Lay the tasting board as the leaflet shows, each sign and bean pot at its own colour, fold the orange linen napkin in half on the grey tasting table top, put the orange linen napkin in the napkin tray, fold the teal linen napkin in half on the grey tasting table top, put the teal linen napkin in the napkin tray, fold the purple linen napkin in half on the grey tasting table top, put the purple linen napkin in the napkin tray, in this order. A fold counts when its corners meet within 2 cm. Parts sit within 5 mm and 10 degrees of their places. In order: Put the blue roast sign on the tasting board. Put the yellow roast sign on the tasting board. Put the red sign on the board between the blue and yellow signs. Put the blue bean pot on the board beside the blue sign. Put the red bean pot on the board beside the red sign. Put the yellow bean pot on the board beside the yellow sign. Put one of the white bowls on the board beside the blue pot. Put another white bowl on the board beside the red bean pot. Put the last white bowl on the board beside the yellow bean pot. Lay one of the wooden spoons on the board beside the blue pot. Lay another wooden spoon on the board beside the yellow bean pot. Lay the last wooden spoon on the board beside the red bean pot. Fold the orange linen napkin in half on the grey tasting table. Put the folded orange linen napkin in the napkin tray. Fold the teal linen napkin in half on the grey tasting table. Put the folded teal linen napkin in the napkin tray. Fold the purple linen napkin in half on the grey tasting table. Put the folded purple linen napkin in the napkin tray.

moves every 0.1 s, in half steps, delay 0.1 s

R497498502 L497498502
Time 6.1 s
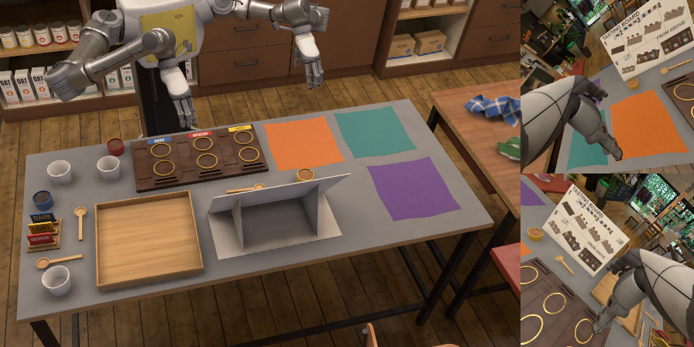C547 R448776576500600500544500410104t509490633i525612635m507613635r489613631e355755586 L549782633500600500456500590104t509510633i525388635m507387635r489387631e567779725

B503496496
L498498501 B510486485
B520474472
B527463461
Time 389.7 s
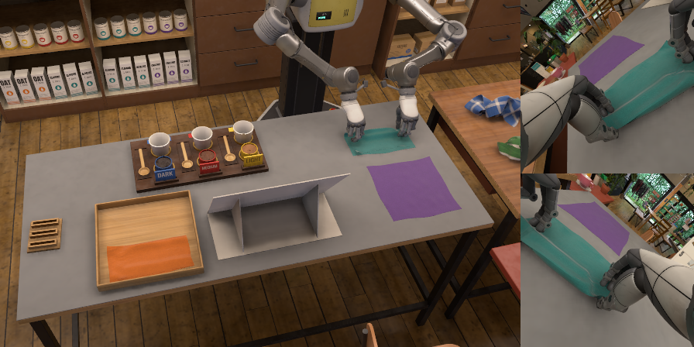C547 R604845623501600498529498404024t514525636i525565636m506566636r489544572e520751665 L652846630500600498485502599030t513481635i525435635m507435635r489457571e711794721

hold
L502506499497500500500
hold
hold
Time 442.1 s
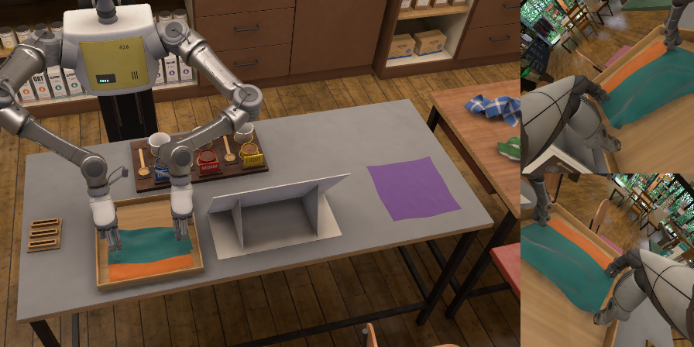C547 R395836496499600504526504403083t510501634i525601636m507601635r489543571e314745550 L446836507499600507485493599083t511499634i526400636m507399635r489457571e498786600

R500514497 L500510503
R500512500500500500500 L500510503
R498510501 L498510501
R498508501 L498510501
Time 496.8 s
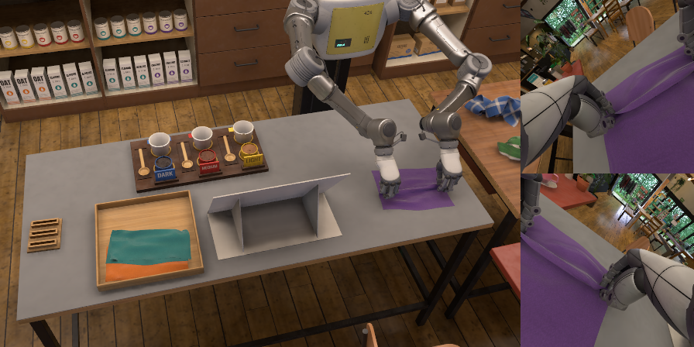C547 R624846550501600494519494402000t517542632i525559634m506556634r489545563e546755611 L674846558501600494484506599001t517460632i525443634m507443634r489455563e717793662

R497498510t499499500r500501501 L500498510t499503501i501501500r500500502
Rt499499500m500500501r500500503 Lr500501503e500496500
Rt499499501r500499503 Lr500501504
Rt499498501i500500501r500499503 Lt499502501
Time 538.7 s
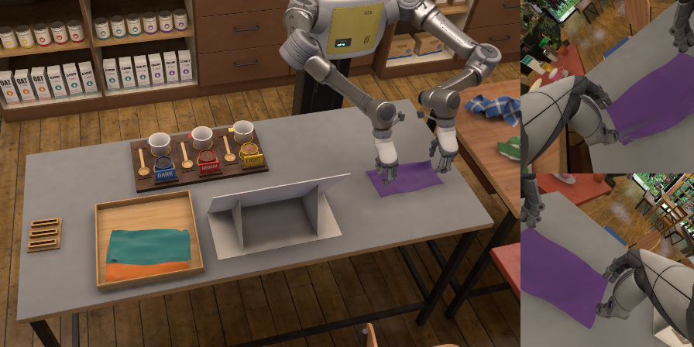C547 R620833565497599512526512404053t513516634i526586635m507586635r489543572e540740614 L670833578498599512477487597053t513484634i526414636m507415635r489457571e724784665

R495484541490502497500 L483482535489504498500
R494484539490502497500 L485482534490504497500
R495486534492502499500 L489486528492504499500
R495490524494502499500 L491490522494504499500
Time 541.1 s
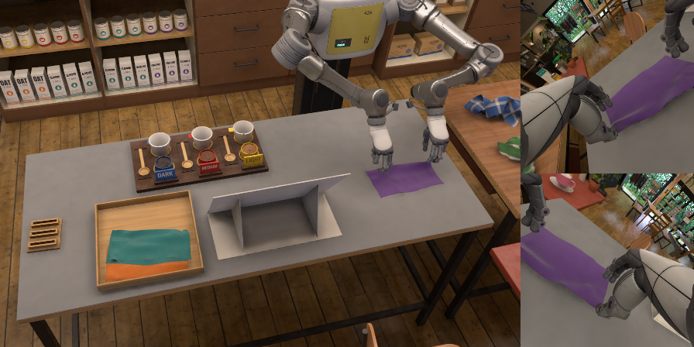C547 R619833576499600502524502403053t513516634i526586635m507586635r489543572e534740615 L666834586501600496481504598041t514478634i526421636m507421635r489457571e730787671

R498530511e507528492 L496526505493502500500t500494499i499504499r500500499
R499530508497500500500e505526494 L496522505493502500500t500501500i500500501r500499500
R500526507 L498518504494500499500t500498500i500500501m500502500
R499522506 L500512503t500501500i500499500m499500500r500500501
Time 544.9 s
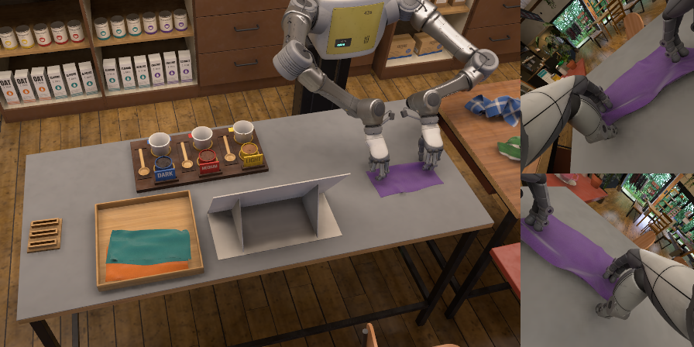C547 R619846578500600501524501403053t513516634i526586635m507586635r489543572e536750613 L665845587502599490481510598035t514475634i525424635m507424635r489457572e729796674

R499500498
R499500496
R501500494
R501500494m500501501
R501500494i500501500
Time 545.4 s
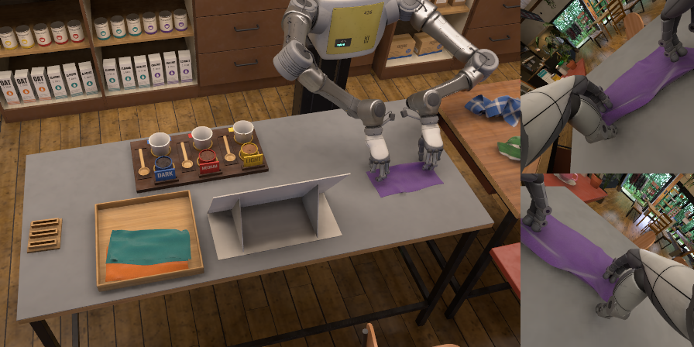C547 R619846577500600501524501403052t513516634i526585635m507585635r489543572e536750613 L665845587502599490481510598035t514475634i525424635m507424635r489457572e729796674

R501500494
R501500494
R501500494i500501500m500503501
R501500494
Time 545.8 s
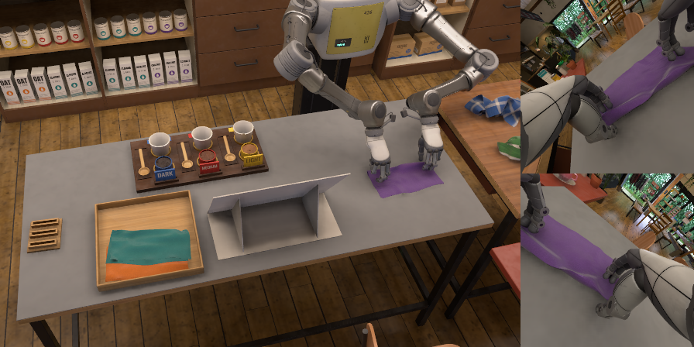C547 R619846575499600501524501403052t513516634i526585635m507584635r489543572e536750613 L665845587502599490481510598035t514475634i525424635m507424635r489457572e729796674

R501500494
R500500497m500504501
R500500500
Rm501504501
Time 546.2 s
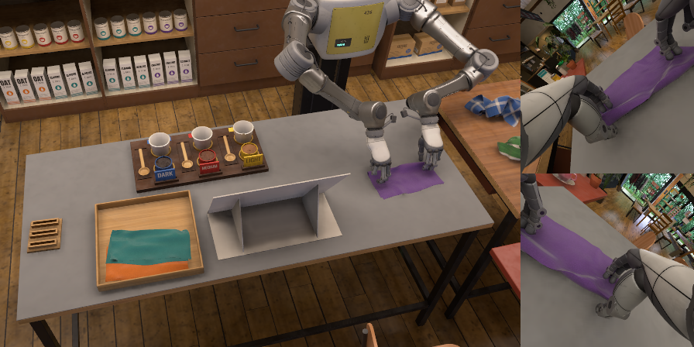C547 R620846574500600501524501403053t513516634i526586635m507585635r489543572e537751612 L665845587502599490481510598035t514475634i525424635m507424635r489457572e729796674

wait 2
R500498503m500504500
R500494503
R500492503499500498500
Rm500499500
R498496504497500500500m500497500 L500498503
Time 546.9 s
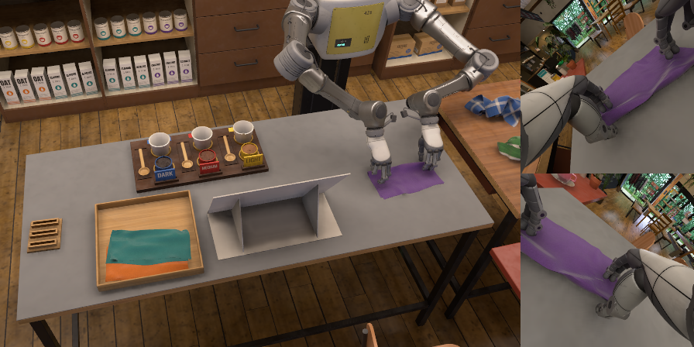C547 R620845574500600501524500403055t513516634i526586635m507589635r489543572e536750613 L665845587502599490481510598035t514475634i525424635m507424635r489457572e729796674

hold
hold
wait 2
R500498503497500500500t500503500i500497500m500496500
R499498506496500498500t501507500i500493500m500493500
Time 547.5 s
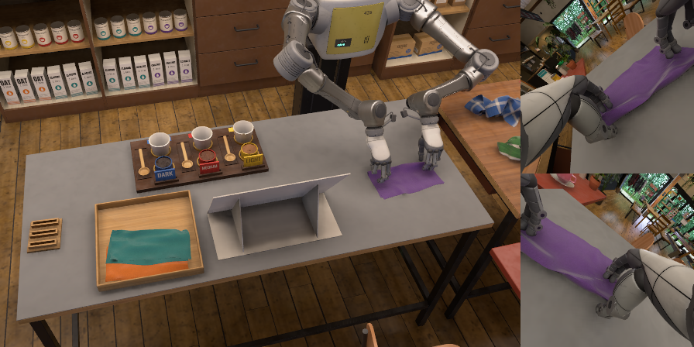C547 R620845574500600500524500403054t513516634i526586635m507586635r489543572e536750613 L666845587502599490481510598035t514475634i525424635m507424635r489457572e729796674

R499498506496500498500t501509500i500490500m500490500
R496498505494500499500t502510500i500489500m500495500
R496498505494500499500t500503500i500495500m500495500
R499500506494500499500t500503500i500497500m500496500
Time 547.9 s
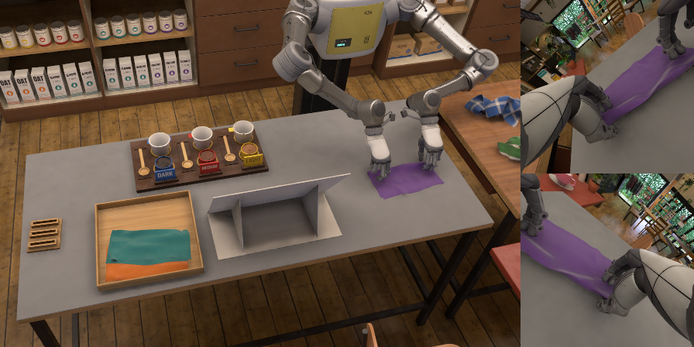C547 R620844575501600496524496403034t514525634i526575635m507577635r489543572e535751613 L665845587502599490481510598035t514475634i525424635m507424635r489457572e729796674

R499498506494500499500m500498500
R499498506494500499500t501511498i499493499m500495498r500501498
R498500504t500501500i500499500m500499500r500501500
R498504501t500504499i500498499m500497499r500500499
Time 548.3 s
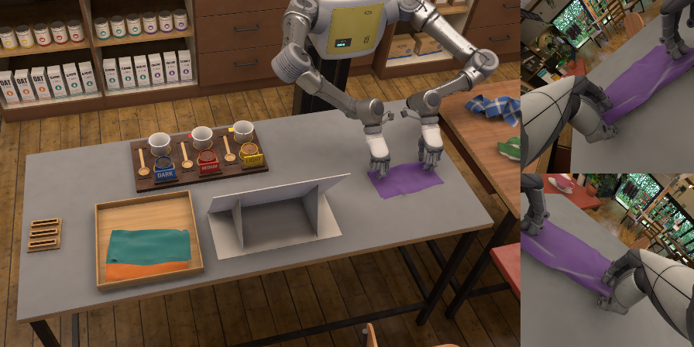C547 R620844575502600492523492403025t515530634i525571635m507573635r489543571e534753613 L666845587502599490481510598035t514475634i525424635m507424635r489457572e729796674

R498504501t499496501i501503501m500501501r500500501
R500502503
R500500503r500500501
hold
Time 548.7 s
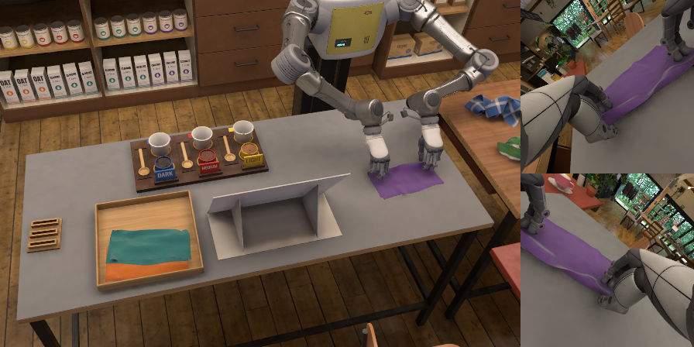C547 R619845575502600492523492403025t515530634i526572636m507572635r489544571e534754612 L666845587502599490481510598035t514475634i525424635m507424635r489457572e729796674

hold
R500500500t500503500i500495499m500496500 L500498500t500497500i500503500m500503500
R500500497i499496499m500498499e504498499 L500500500t501494500i500506500m500507500
R499500496t501516496i498492498m499493497r500500498e504498499 L500500500i500504500m500504500
R501500494t503528490i498487496m499488495r500500497e509502498 L500500500i500504500m500505500
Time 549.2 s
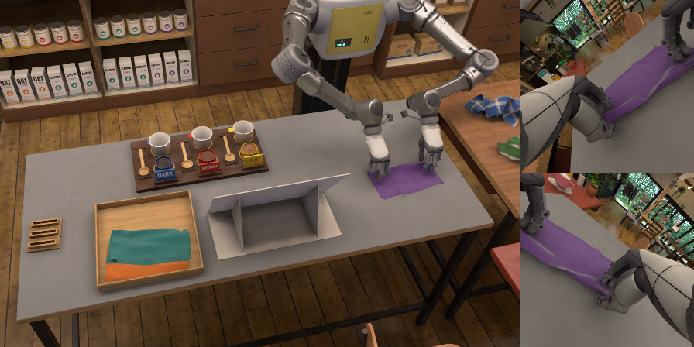C547 R620845575502600492524492403022t515530634i526568635m507569635r489544572e535753612 L666845587502599490481510598029t515472634i525427635m507427635r489457572e729796674

Rt503528488i498486495m499487495r500500497 Lt500497500i500504500m500504500
Rt501515493i499492497m500492497r500500497 Li500504500
Rt497487505i501506502m501507504r500500503 Lt500497500m500502500
Rt498492503i501502501m501504503r500500502 Lt500496499m500502499r500500499
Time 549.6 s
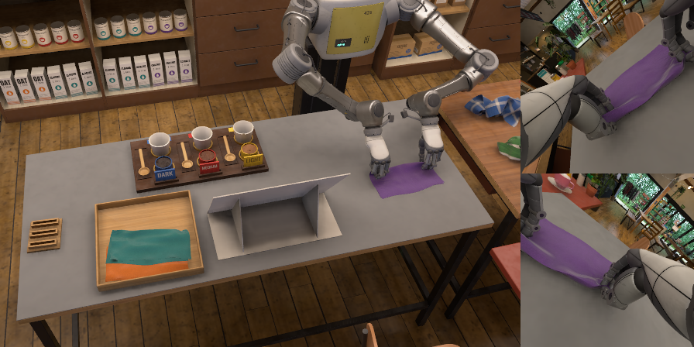C547 R620846574502600492524492403000t519548629i524561633m506559631r489544568e535753612 L666845587502599490481510598020t515468634i525432635m507432635r489457572e729796674

Rt498497502i500499501m500501502r500501498 Lt501487496i499506498m500507497r500500497
Rt500502500i500498500r500500497 Lt502479493i498511497m499511496r500500497
Rt499494502i501504501m500504501r500499502 Lt501485495i499508497m499508497r500500497
Rr500499504 Lt499494498i500503499m500503499r500500497
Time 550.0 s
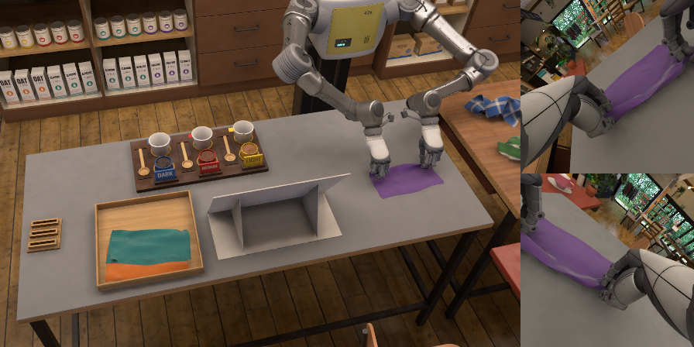C547 R620846574502600492523492403004t517542632i525562635m507563634r489544568e535753612 L666845587502599490481510598005t517459632i525437634m507438633r489456570e729796674

Rt499494501 Lt499498500i500502500m500501501r500500497
Ri500501500m500501500 Lt499502501i500501500m500499501r500500497
Rt500497500 Lt499503502i500501501m500499501r500499497
Lt499504502i500500501r500499497
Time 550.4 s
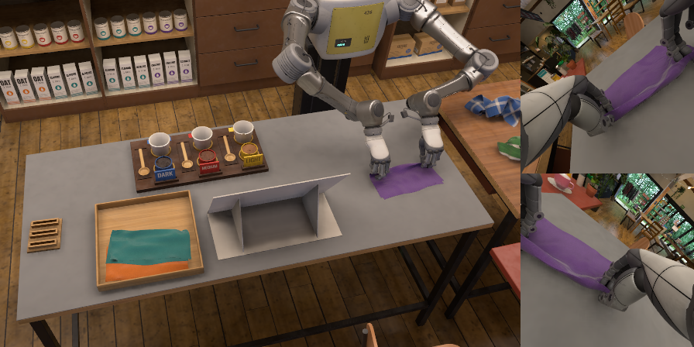C547 R620846574502600492523492403015t516536634i526567635m507567635r489543571e535753612 L666845587502599490481510598000t518455631i525439634m506440633r489456565e729796674

Lt499504501m500499501r500499499
Rt500498501 Lm500500501r500499501
Lt499502501r500500502
Lt499505502i501495501m500495501r500502507
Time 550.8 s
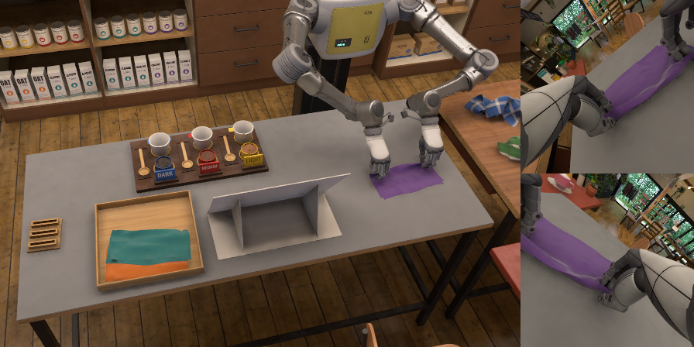C547 R620846574502600492523492403016t516535634i526567635m507567635r489543571e535753612 L666845587502599490481510598004t517460633i525439635m506439634r489455563e729796674

Lt499505501i501494500m500494500r500502507
Lm500495500
hold
Lt500499500
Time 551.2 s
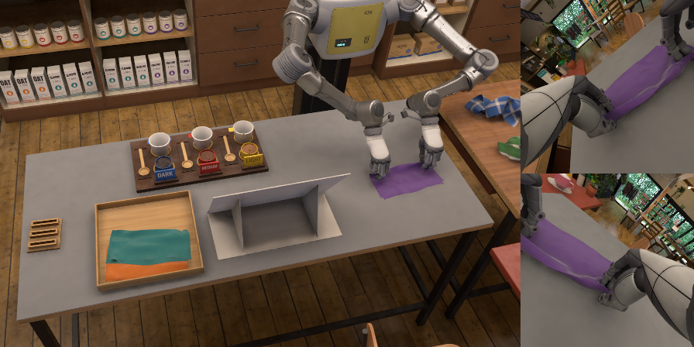C547 R620845574502600492523492403016t516535634i526567635m507567635r489543571e535753612 L666845587502599490481510598015t516465634i526434635m506434635r489457571e729796674

Rt500503500i500497500m500497500 Lt501495500i500503500m500503500
R498500504t501504500i500496500m500495500 Lm500504500
R498500507t501505500i500496500 Lt501496500i500504500m500504500
Rt501505500i500495500m500495500 Lt501496500i500504500m500504500
Rt501505500i500495500m500495500 Li500504500m500504500
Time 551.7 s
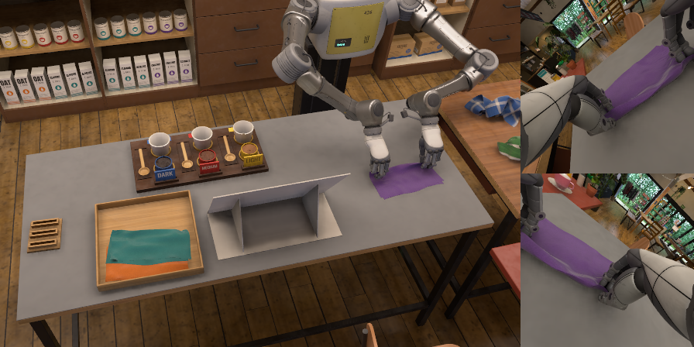C547 R620845575502600492524492403010t516537634i526564635m507563635r489543571e535753612 L666845587502599490481510598009t517461634i526436635m506437635r489457571e729796674

Rt501505500i500495500m500495500 Lt501496500i500504500m500504500
Rt501506500i500495500m500495500 Lt501496500i500504500m500504500
Rt501506500i500495500m500495500 Lt501496500i500505500m500504500
R498500501t501507499i500495499m500495500 Lt501495500i499506500m500505500
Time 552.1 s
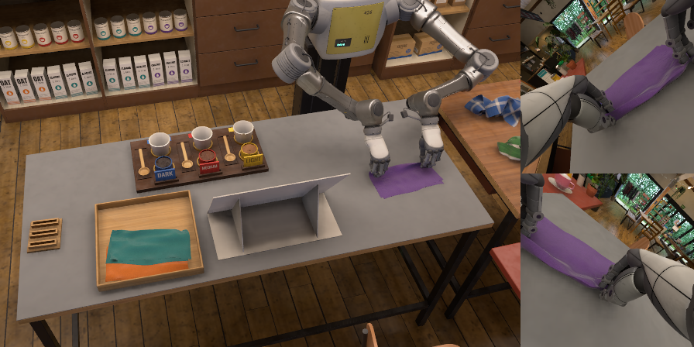C547 R620845575502600492524492403000t517541635i526557636m507557635r489543571e535753612 L666845587502599490481510598001t517458635i526440636m506441635r489457571e729796674

Ri499498499m500498499 Lt501493499i499506499m500506499
Rt501511497i498495499m499495498r500500499 Lt501497499i499507498m500507499
Rt502516495i498494498m499493496r500500497 Lt501491497i499505498m500505497
Rt502515495i498493498 Lt502486496i498507498m499506496r500499498
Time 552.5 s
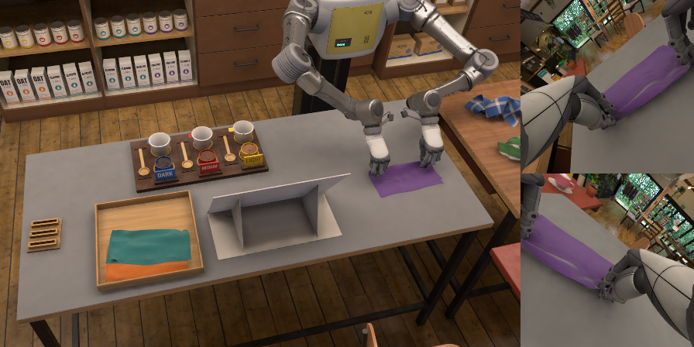C547 R620845575502600492524492403000t517542636i526556636m507556636r489543571e535753612 L666845587502599490481510598000t517458636i526443636m507443637r489457571e729796674

Rt502515495r500500497 Lt502484495i497507498m499507496r500500497
Rt502515495r500500497 Lt502484495r500500497
Rt502516495r500500497 Lt502485495r500500497
Rt502516495r500500497 Lt502485495r500500497
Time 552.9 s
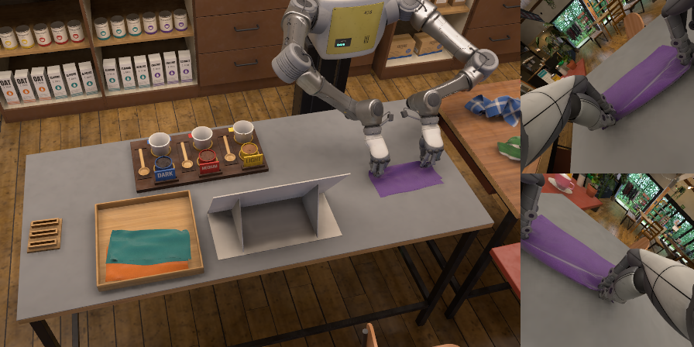C547 R620845575502600492524492403000t517542636i526555636m507555636r489543567e535753612 L666845587502599490481510598000t517458636i526444636m507443636r489457569e729796674

Rt502516495r500501497 Lt502485495r500500497
Rt502516495r500501497 Lt502485495r500499497
Rt502516495r500501497 Lt502485495r500499497
Rt502516495r500501498 Lt502485495r500499497
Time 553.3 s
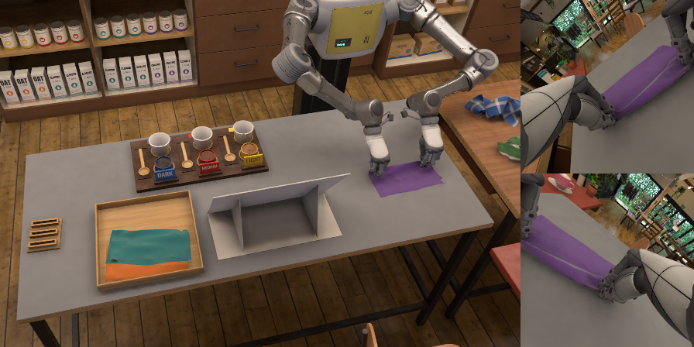C547 R620845575502600492524492403000t517542636i526555636m507555636r489544563e535753612 L666845587502599490481510598000t517458636i526444636m507443637r489456564e729796674

Rt502517495r500501499 Lt502484495i498508497
R500498500t502520493i498492497m499492496r500502499 L500498500t502481493i498509496m499509495r500499498
R500496500t502520493m499491496 L500496500t502480493
R499492498t502520493i497491497 L500492500t502481493r500498499
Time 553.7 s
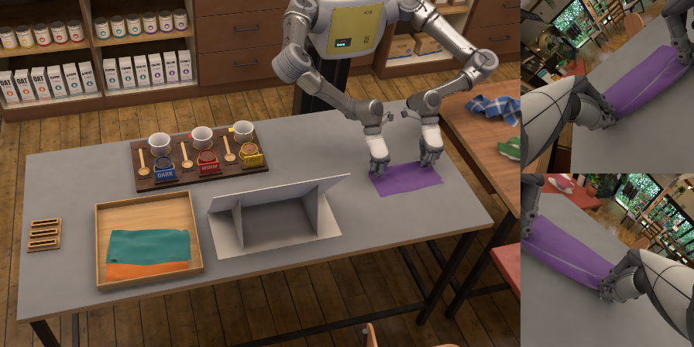C547 R620845575502600492524492403000t517543636i526555636m507555636r489546561e535753612 L666845587502599490481510598000t517457635i526444636m507443636r489455561e729796674

R499488498t502520493 L500490500t502481494
R500486500t502520493 L500488500t502481494
R500486500t502520493 L500486500t502482494
R500486500t502520493 L500486500t502482493
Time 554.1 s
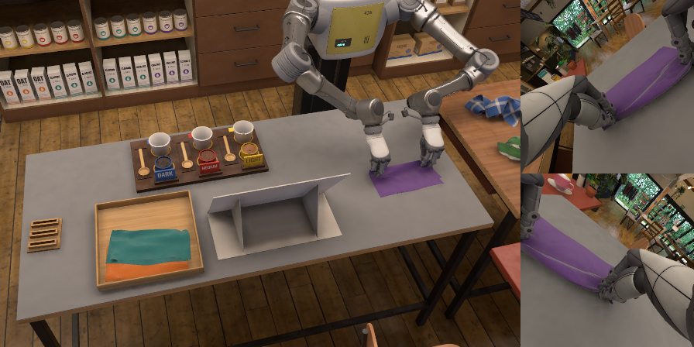C547 R620844574502600492524492403000t517543636i526554636m507555636r489547560e535752613 L666844586502599490481510598000t517456635i527443636m506444636r489453560e729795674

R500488500t502520493 L499488498t502482493
R500492500t502520493 L500492500t502482493
Rt502520493 Lt502482494
Rt502520493 Lt502482494
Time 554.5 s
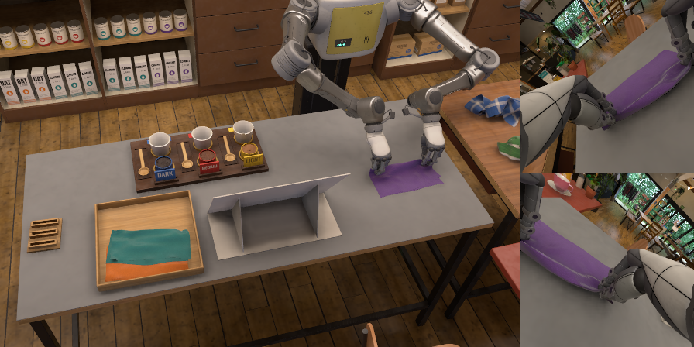C547 R620842574502600492524492403000t517543636i526554636m507555636r489547560e534750613 L666841586502599490481510598000t517456635i527443636m506444636r489453560e729794673

Rt502520493 Lt502482494
Rt502520493 Lt502482494
R500502503t502520493 L500502503t502482494
R498508504t502520493 L500506503t502482493
R498510504t502520493 L498510504t502482493
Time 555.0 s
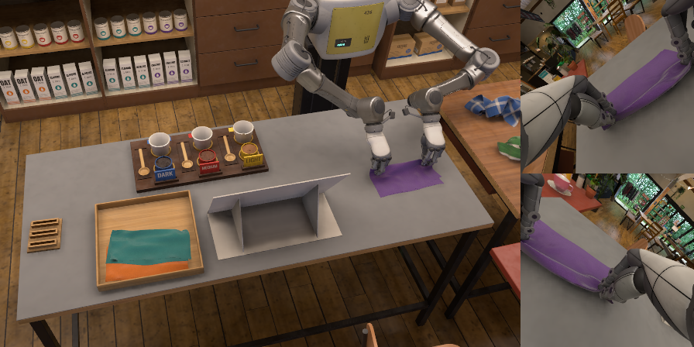C547 R620842574502600492524492403000t517543636i526554636m507555636r489547560e534750613 L666842586502599490481510598000t517456635i527443636m506444636r489453560e729794673

R498510504t502520493 L498510504t502482493
R500508503t502520493 L498508504t502482494
R498508504t502520493m499491495 L500506503t502482494
R498506504t502520493 L500506503t502482494
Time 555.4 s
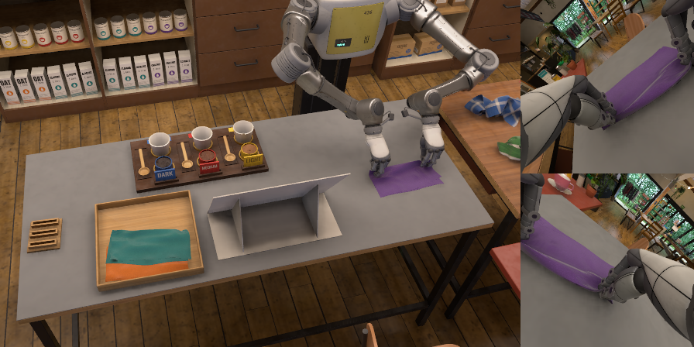C547 R620844574502600492524492403000t517543636i526554636m507555636r489547560e534752613 L666844586502599490481510598000t517456635i527443636m506444636r489453560e729796674

R498504504t502520493 Lt502482494
Rt502521493 L500504503t502482494
Rt502521493 L500504503t502482493
Rt503521493 Lt502482493
Rt503521493 Lt502482493
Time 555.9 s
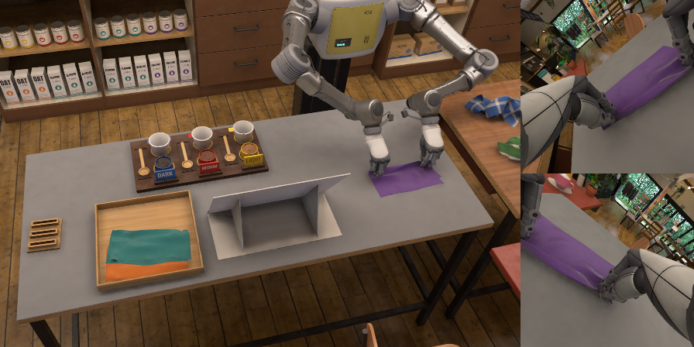C547 R619845575502600492523492403000t517543636i526554636m507555636r489547560e534753612 L666845586502599490481510598000t517456635i527443636m506444636r489453560e729796674

Rt503521493 Lt502482494
Rt503521493 L500504503503500500500t500492496i498502499m500500498r500501502
Rt503521493 L500506503t497515500i500482502m501480501r500503506
Rt503521493 L500506503506500501500t495532500i500465500m500464500r500501507
Rt503521493 Lt494538499i500466499r500502508
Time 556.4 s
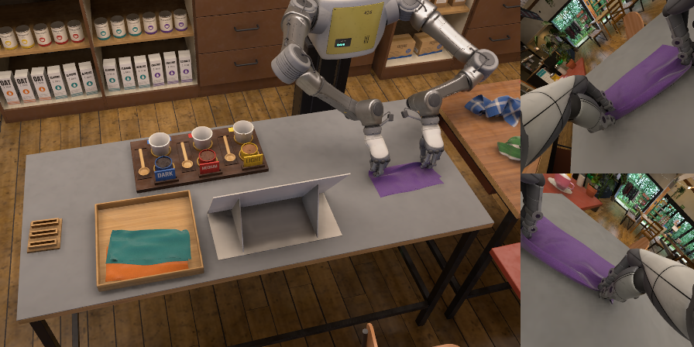C547 R619845575502600492524492403000t517543636i526554636m507555636r489547560e534753612 L666846587502600491481509598014t516462635i527432638m507431636r489455564e729796674

Rt503521493 L500498503504500499500t495532498i498479498m500480499
Rt503521493 L500500503504500499500t496523497m500492499r500501503
Rt503521493 L500498503504500502500t498513498
Rt503521493 L500496503504500502500t500499500
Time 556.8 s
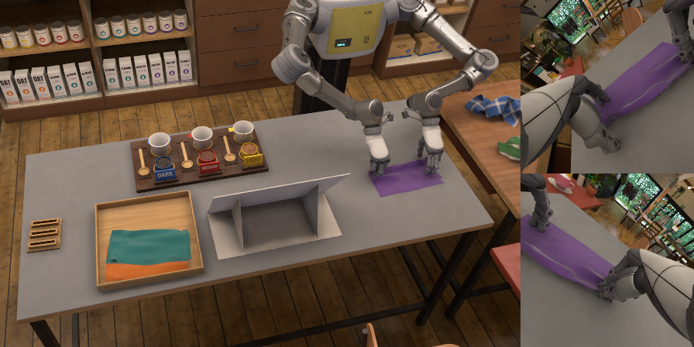C547 R619845575502600492524492403000t517543636i526554636m507555636r489547560e534753612 L666846587501600495481505598079t510500633i525404636m507404635r489457571e728795673

Rt503521493 L501496504503500500500t501494501
Rt503521493 L499496506503500500500t501494501
Rt503521493 L499496506504500502500
Rt503521492 L499496506506500501500
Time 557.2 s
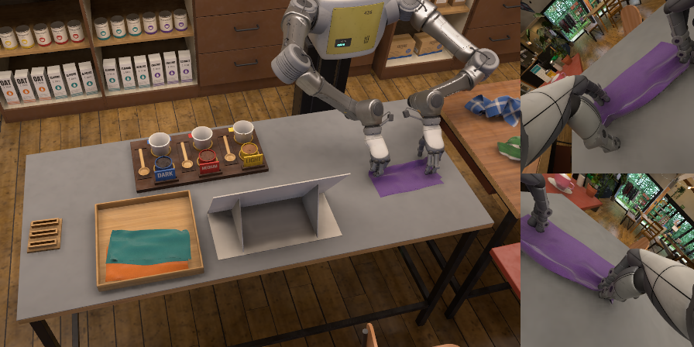C547 R619845575502600492524492403000t517543636i526555636m507555636r489547560e534753612 L666845587500600498481502598075t511495633i525404636m507404635r489457571e729795673

Rt503521492
Rt503521493 L499498506503500500500
Rt503521493 L499496506503500500500
Rt503521493 L501496504504500499500
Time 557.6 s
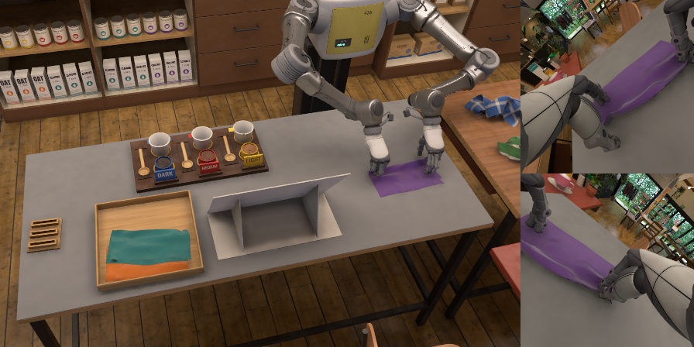C547 R619845575502600492524492403000t517543636i526554636m507555636r489547560e534753612 L666845588500600500481500598075t511495634i525404636m507404635r489457571e729794673

Rt503521493 L500496503506500501500
Rt503521493 L498496504
Rt503521493 L499496506503500500500
Rt503521493 L499498506
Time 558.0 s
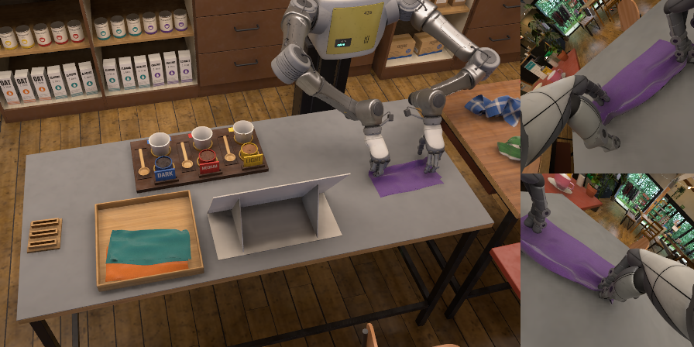C547 R619845575502600492524492403000t517543636i526554636m507555636r489547560e534753612 L666845589499600503481497598075t511495634i525404636m507404635r489457571e729793672

Rt503521493 L499498506
Rt503521493 L499498506
Rt503521493 L499498506
Rt503521493 L499498506
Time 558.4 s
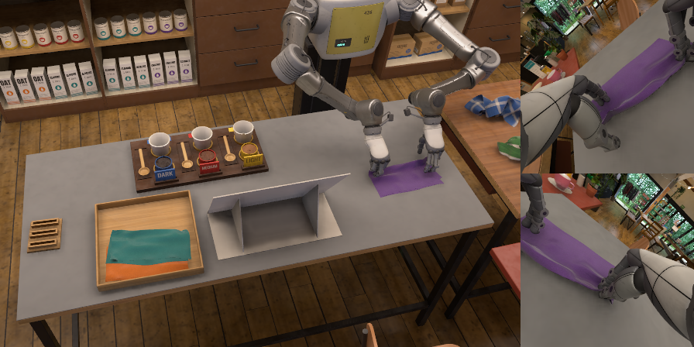C547 R619845575502600492524492403000t517543636i526555636m507555636r489547560e534753612 L666845590499600504481496598075t511495634i525404636m507404635r489457571e729793672

Rt503521493 L499498506
Rt503521492 L499498506e502494499
Rt503521492 L499498506
Rt503520493
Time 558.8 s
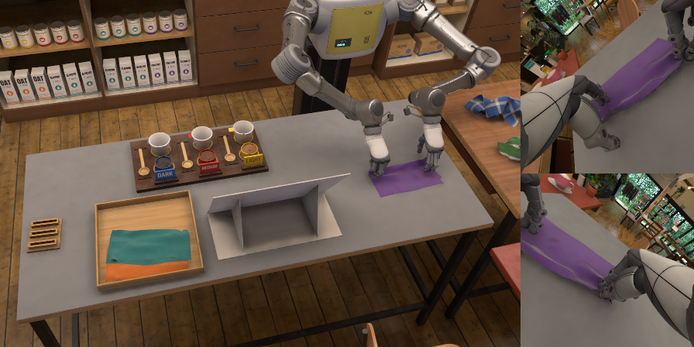C547 R619845575502600492524492403000t517543636i526554636m507555636r489547560e534753612 L666845591499600504481496598075t511495634i525404636m507404635r489457571e729792673

Rt503521493
Rt503521493
Rt503521493
Rt503521493
Rt503521493
Rt503521493 L500500503
Rt503521493 L500502503
Rt503521493 L500502503
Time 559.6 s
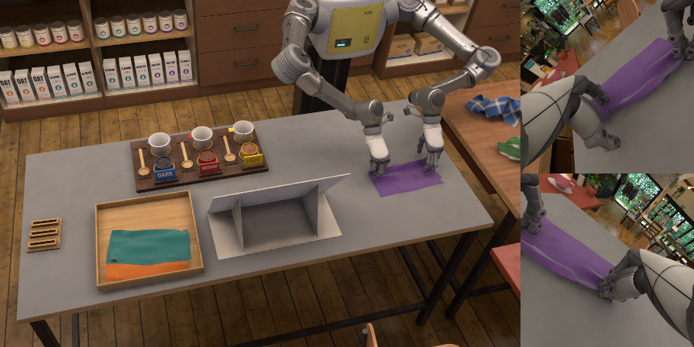C547 R619845575502600492524492403000t517543636i526554636m507555636r489547560e534753612 L666845591499600504481496598075t511495634i525404636m507404635r489457571e729792673

Rt503521493 L498502501
Rt503521493
Rt503521493
Rt503521493 L500500500
Rt503521493 L502500496500502500500
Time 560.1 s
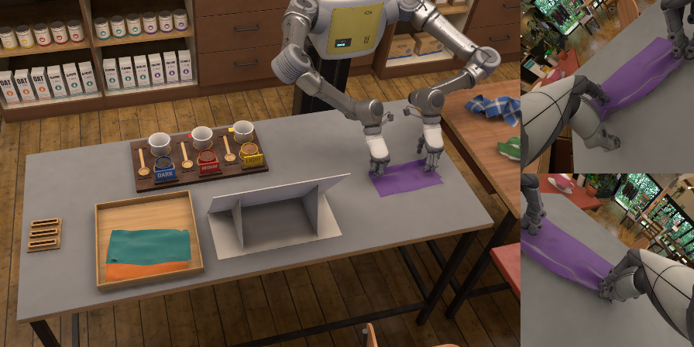C547 R619845575502600492524492403000t517543636i526555636m507555636r489547560e534753612 L666845591499600504481496598075t511495634i525404636m507404635r489457571e729792673

Rt503521492 L504500495500504500500
Rt503521492 L504500495500504500500i501499499
Rt502520493 L502500493500504500500
Rt503521493 L502498493m500498501
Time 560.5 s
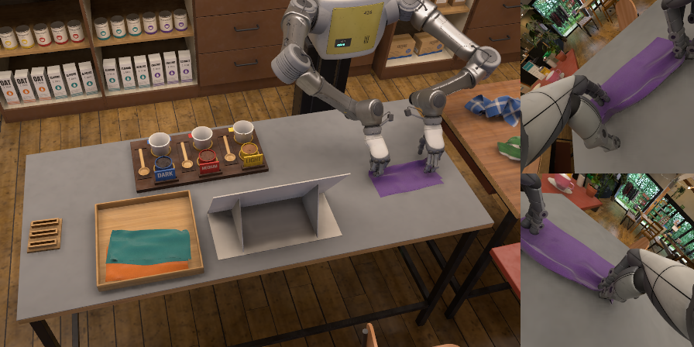C547 R619845575502600492524492403000t517543636i526554636m507555636r489547560e534753612 L666845590500600504483496599074t511495634i525404636m507405635r489457571e729792673

Rt503521493 L502498493500502500500
Rt503521493 L504500495500504500500
Rt503521493 L504500495m500498500
Rt503521493 L502500493500504500500
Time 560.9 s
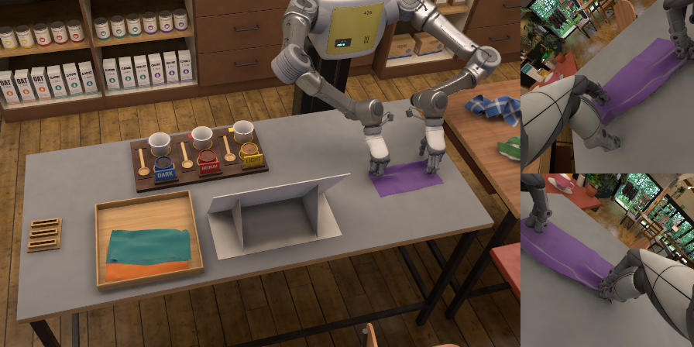C547 R619845575502600492524492403000t517543636i526554636m507555636r489547560e534753612 L667845588500600504485496599075t511495634i526403635m507404635r489457571e729792673

Rt503521493 L502500493m500497500
Rt503521493 L502500493500504500500
Rt503521493 L504500495
Rt503521493 L502500496500502500500
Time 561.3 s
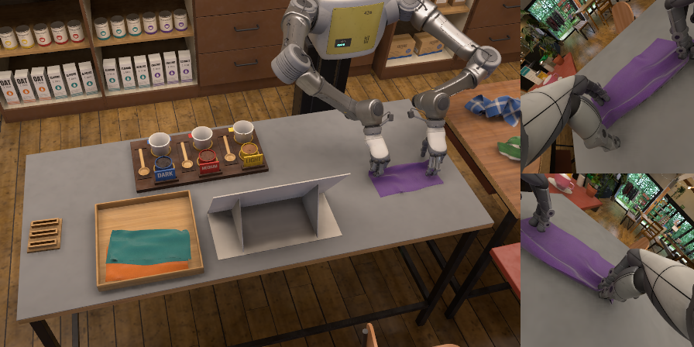C547 R619845575502600492524492403000t517543636i526554636m507555636r489547560e534753612 L668845586500600504488496599075t511495634i526403635m507403635r489457571e729791672

Rt503521493 L500500497500502500500
Rt503521493
Rt503521493
Rt503521492
